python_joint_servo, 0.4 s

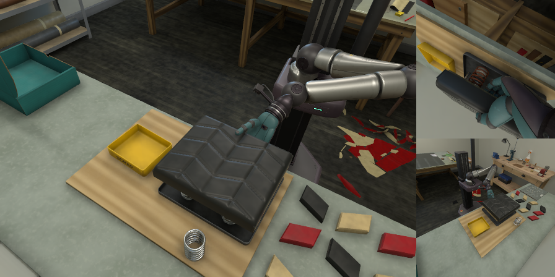R joints -63 75 -92 125 141 41 105, 586 -103 111, 90 -36 25, 23 -10 -97, 46, tips 15 19 124, 21 79 125, 4 79 125, -13 79 122, -28 75 109. Torso joints 566. Base. Camera 1114 38 689, -63 -27 -73, -43 90 4
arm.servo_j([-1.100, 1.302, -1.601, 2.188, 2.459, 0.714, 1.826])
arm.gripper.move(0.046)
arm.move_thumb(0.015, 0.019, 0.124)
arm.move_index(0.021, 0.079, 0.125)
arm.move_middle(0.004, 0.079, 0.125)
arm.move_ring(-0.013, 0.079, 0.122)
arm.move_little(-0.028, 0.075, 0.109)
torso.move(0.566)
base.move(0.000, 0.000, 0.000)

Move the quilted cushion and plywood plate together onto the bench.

arm.servo_j([-1.106, 1.274, -1.622, 2.184, 2.429, 0.707, 1.829])
arm.gripper.move(0.030)
arm.move_thumb(0.020, 0.064, 0.107)
arm.move_index(0.020, 0.054, 0.119)
arm.move_middle(0.005, 0.066, 0.122)
arm.move_ring(-0.013, 0.072, 0.121)
arm.move_little(-0.028, 0.073, 0.109)
